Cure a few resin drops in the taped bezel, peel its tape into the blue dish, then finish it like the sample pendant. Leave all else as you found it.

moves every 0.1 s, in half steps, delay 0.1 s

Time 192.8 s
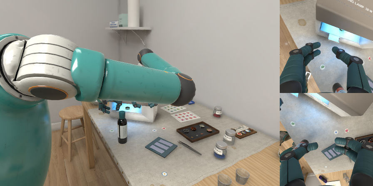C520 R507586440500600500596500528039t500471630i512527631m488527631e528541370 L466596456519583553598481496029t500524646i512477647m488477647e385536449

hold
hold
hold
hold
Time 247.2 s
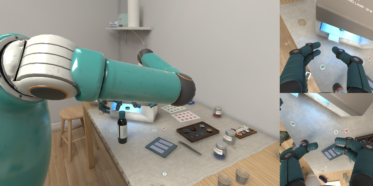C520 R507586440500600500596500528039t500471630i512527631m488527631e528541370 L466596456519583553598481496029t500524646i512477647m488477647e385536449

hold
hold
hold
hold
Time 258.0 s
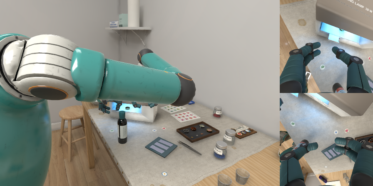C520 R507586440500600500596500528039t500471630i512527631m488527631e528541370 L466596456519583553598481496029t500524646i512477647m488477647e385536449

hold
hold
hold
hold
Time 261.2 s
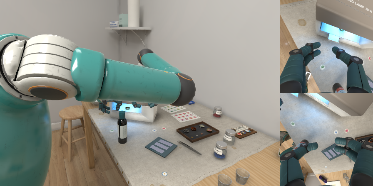C520 R507586440500600500596500528039t500471630i512527631m488527631e528541370 L466596456519583553598481496029t500524646i512477647m488477647e385536449

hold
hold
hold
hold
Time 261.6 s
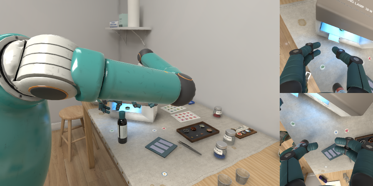C520 R507586440500600500596500528039t500471630i512527631m488527631e528541370 L466596456519583553598481496029t500524646i512477647m488477647e385536449

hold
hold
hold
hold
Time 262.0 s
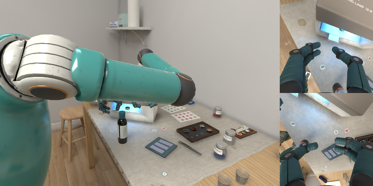C520 R507586440500600500596500528039t500471630i512527631m488527631e528541370 L466596456519583553598481496029t500524646i512477647m488477647e385536449

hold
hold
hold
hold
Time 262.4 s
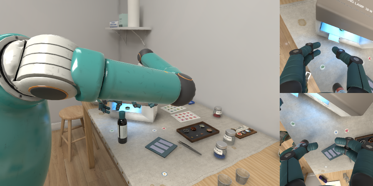C520 R507586440500600500596500528039t500471630i512527631m488527631e528541370 L466596456519583553598481496029t500524646i512477647m488477647e385536449

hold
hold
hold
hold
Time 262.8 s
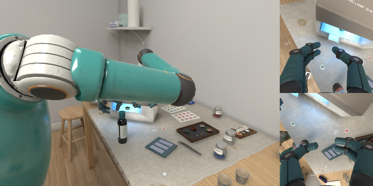C520 R507586440500600500596500528039t500471630i512527631m488527631e528541370 L466596456519583553598481496029t500524646i512477647m488477647e385536449

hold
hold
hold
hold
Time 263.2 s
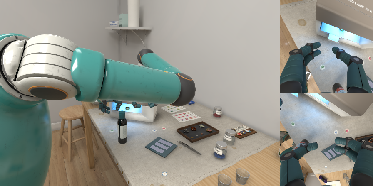C520 R507586440500600500596500528039t500471630i512527631m488527631e528541370 L466596456519583553598481496029t500524646i512477647m488477647e385536449

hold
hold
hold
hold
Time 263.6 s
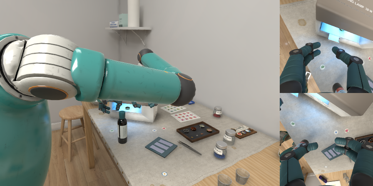C520 R507586440500600500596500528039t500471630i512527631m488527631e528541370 L466596456519583553598481496029t500524646i512477647m488477647e385536449

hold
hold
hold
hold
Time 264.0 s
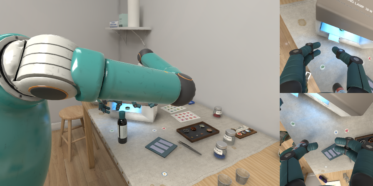C520 R507586440500600500596500528039t500471630i512527631m488527631e528541370 L466596456519583553598481496029t500524646i512477647m488477647e385536449

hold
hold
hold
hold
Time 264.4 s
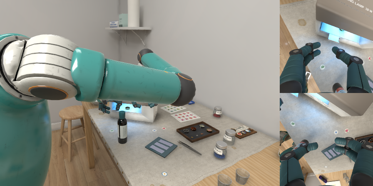C520 R507586440500600500596500528039t500471630i512527631m488527631e528541370 L466596456519583553598481496029t500524646i512477647m488477647e385536449

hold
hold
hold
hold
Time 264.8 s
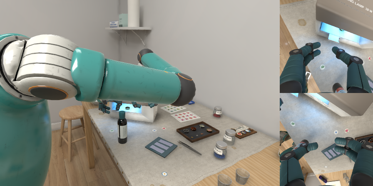C520 R507586440500600500596500528039t500471630i512527631m488527631e528541370 L466596456519583553598481496029t500524646i512477647m488477647e385536449

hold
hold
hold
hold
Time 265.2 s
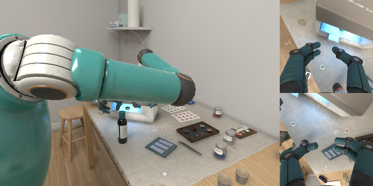C520 R507586440500600500596500528039t500471630i512527631m488527631e528541370 L466596456519583553598481496029t500524646i512477647m488477647e385536449

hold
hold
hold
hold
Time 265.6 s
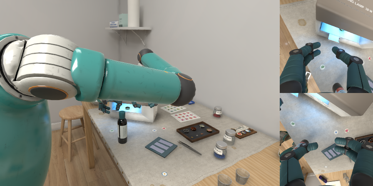C520 R507586440500600500596500528039t500471630i512527631m488527631e528541370 L466596456519583553598481496029t500524646i512477647m488477647e385536449

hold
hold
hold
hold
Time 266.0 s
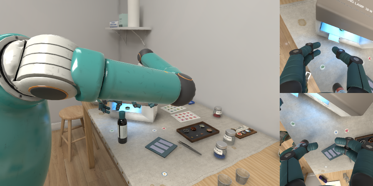C520 R507586440500600500596500528039t500471630i512527631m488527631e528541370 L466596456519583553598481496029t500524646i512477647m488477647e385536449

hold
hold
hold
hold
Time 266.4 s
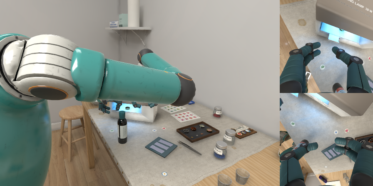C520 R507586440500600500596500528039t500471630i512527631m488527631e528541370 L466596456519583553598481496029t500524646i512477647m488477647e385536449

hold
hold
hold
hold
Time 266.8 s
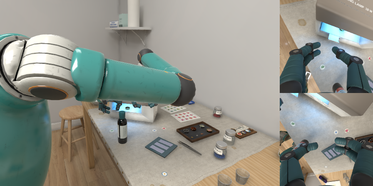C520 R507586440500600500596500528039t500471630i512527631m488527631e528541370 L466596456519583553598481496029t500524646i512477647m488477647e385536449

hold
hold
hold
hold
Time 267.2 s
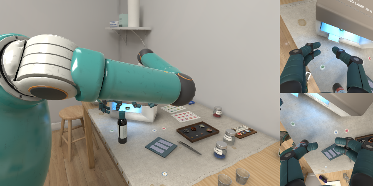C520 R507586440500600500596500528039t500471630i512527631m488527631e528541370 L466596456519583553598481496029t500524646i512477647m488477647e385536449

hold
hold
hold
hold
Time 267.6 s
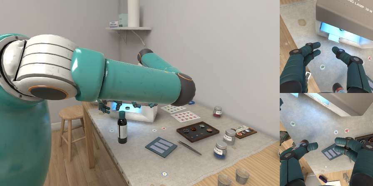C520 R507586440500600500596500528039t500471630i512527631m488527631e528541370 L466596456519583553598481496029t500524646i512477647m488477647e385536449

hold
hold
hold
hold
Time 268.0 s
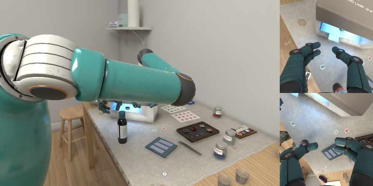C520 R507586440500600500596500528039t500471630i512527631m488527631e528541370 L466596456519583553598481496029t500524646i512477647m488477647e385536449

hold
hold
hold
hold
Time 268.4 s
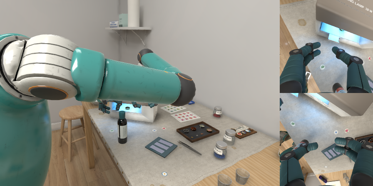C520 R507586440500600500596500528039t500471630i512527631m488527631e528541370 L466596456519583553598481496029t500524646i512477647m488477647e385536449

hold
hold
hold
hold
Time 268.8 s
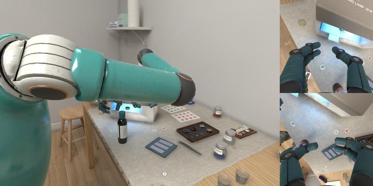C520 R507586440500600500596500528039t500471630i512527631m488527631e528541370 L466596456519583553598481496029t500524646i512477647m488477647e385536449

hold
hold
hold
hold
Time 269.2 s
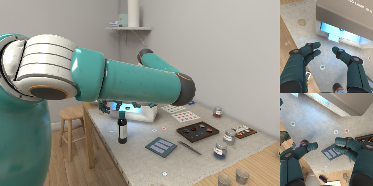C520 R507586440500600500596500528039t500471630i512527631m488527631e528541370 L466596456519583553598481496029t500524646i512477647m488477647e385536449

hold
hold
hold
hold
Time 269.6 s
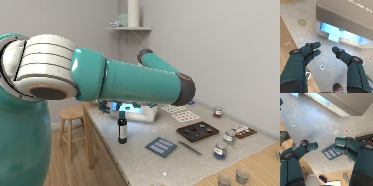C520 R507586440500600500596500528039t500471630i512527631m488527631e528541370 L466596456519583553598481496029t500524646i512477647m488477647e385536449

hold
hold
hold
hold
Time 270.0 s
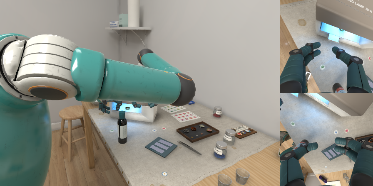C520 R507586440500600500596500528039t500471630i512527631m488527631e528541370 L466596456519583553598481496029t500524646i512477647m488477647e385536449

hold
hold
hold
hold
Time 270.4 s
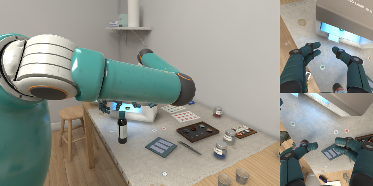C520 R507586440500600500596500528039t500471630i512527631m488527631e528541370 L466596456519583553598481496029t500524646i512477647m488477647e385536449

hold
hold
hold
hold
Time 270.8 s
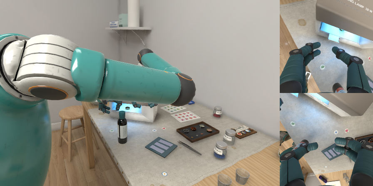C520 R507586440500600500596500528039t500471630i512527631m488527631e528541370 L466596456519583553598481496029t500524646i512477647m488477647e385536449

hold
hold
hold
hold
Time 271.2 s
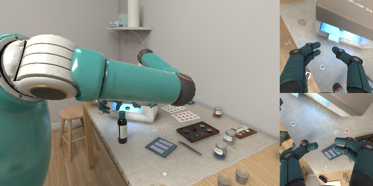C520 R507586440500600500596500528039t500471630i512527631m488527631e528541370 L466596456519583553598481496029t500524646i512477647m488477647e385536449

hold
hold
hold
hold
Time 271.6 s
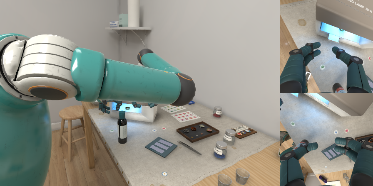C520 R507586440500600500596500528039t500471630i512527631m488527631e528541370 L466596456519583553598481496029t500524646i512477647m488477647e385536449

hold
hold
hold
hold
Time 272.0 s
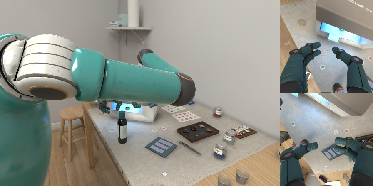C520 R507586440500600500596500528039t500471630i512527631m488527631e528541370 L466596456519583553598481496029t500524646i512477647m488477647e385536449

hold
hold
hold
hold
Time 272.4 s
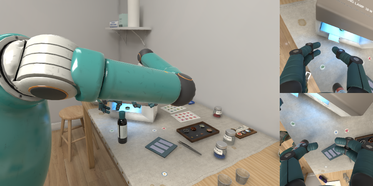C520 R507586440500600500596500528039t500471630i512527631m488527631e528541370 L466596456519583553598481496029t500524646i512477647m488477647e385536449

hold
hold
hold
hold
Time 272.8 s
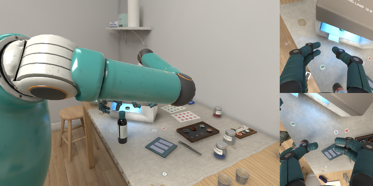C520 R507586440500600500596500528039t500471630i512527631m488527631e528541370 L466596456519583553598481496029t500524646i512477647m488477647e385536449

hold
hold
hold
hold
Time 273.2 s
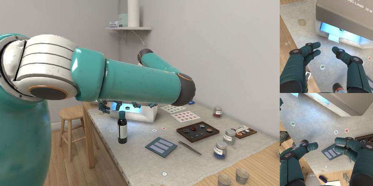C520 R507586440500600500596500528039t500471630i512527631m488527631e528541370 L466596456519583553598481496029t500524646i512477647m488477647e385536449

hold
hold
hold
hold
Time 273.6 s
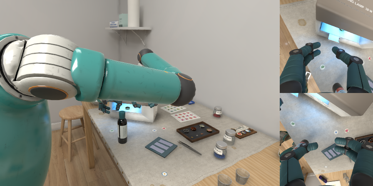C520 R507586440500600500596500528039t500471630i512527631m488527631e528541370 L466596456519583553598481496029t500524646i512477647m488477647e385536449

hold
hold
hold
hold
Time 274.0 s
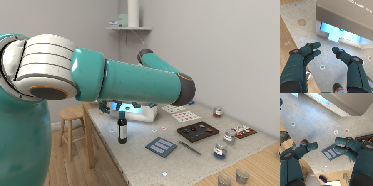C520 R507586440500600500596500528039t500471630i512527631m488527631e528541370 L466596456519583553598481496029t500524646i512477647m488477647e385536449

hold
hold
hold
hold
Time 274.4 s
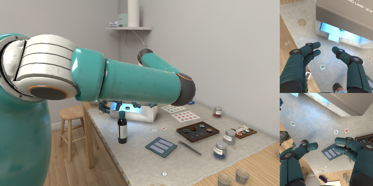C520 R507586440500600500596500528039t500471630i512527631m488527631e528541370 L466596456519583553598481496029t500524646i512477647m488477647e385536449

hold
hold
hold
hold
